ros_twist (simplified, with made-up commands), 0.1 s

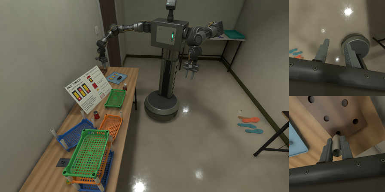R 452 -660 74, 1 0 -100, -1 -100 0, 18. L 578 412 336, 0 1 -100, -13 -99 -1, 36. Base. Camera 1580 581 943, -66 -38 -65, -50 86 1

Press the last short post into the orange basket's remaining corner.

right_twist: {linear: {x: -0.003, y: 0.180, z: 0.091}, angular: {x: 0.00, y: 0.00, z: 0.00}}
right_gripper: {position: 0.000}
left_twist: {linear: {x: 0.000, y: 0.000, z: 0.000}, angular: {x: 0.00, y: 0.00, z: 0.00}}
left_gripper: {position: 0.036}
cmd_vel: {linear: {x: 0.000, y: 0.000}, angular: {z: 0.00}}
